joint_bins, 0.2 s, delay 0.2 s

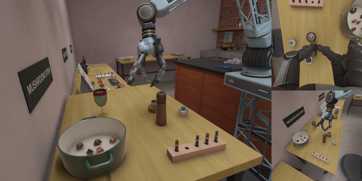R joints -17 28 -22 95 35 64 -20, 742 104 206, 2 35 -94, 100 0 2, 0, tips 0 -15 175, 30 106 171, 0 8 178, -30 101 173. Torso joints 498. Camera 960 740 384, -20 -93 -32, -97 23 -5

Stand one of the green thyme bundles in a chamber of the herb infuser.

140 124 131 141 152 123 121 0 128 128 128 128 128 128 128 128 128 128 128 128 128
